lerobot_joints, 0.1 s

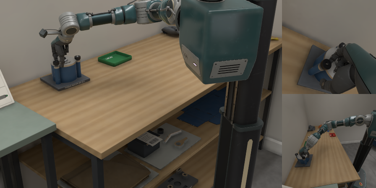R joints 9 76 -14 93 39 -80 82, 464 -579 120, 0 0 -100, 32 -95 0, 24, tips 15 23 124, 15 80 126, 7 43 74, -10 40 66, -22 39 59. Torso joints 744. Base. Camera 514 959 731, -23 -86 -45, -97 26 1
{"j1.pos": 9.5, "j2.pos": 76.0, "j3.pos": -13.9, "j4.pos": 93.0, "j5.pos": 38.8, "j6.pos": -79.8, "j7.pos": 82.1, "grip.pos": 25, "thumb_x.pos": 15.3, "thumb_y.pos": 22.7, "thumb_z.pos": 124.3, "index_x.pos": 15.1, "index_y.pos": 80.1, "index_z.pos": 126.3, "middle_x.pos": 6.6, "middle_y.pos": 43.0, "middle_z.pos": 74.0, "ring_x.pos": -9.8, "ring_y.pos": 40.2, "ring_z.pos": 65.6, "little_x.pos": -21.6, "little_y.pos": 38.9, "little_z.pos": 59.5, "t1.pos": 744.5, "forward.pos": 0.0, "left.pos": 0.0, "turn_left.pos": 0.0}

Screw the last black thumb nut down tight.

{"j1.pos": 7.9, "j2.pos": 77.1, "j3.pos": -13.2, "j4.pos": 92.5, "j5.pos": 40.1, "j6.pos": -78.6, "j7.pos": 81.9, "grip.pos": 19, "thumb_x.pos": 15.2, "thumb_y.pos": 22.8, "thumb_z.pos": 124.3, "index_x.pos": 15.1, "index_y.pos": 68.0, "index_z.pos": 124.3, "middle_x.pos": 6.6, "middle_y.pos": 43.0, "middle_z.pos": 74.1, "ring_x.pos": -9.8, "ring_y.pos": 40.0, "ring_z.pos": 65.7, "little_x.pos": -20.9, "little_y.pos": 39.5, "little_z.pos": 59.7, "t1.pos": 744.4, "forward.pos": -0.2, "left.pos": -0.2, "turn_left.pos": -0.1}
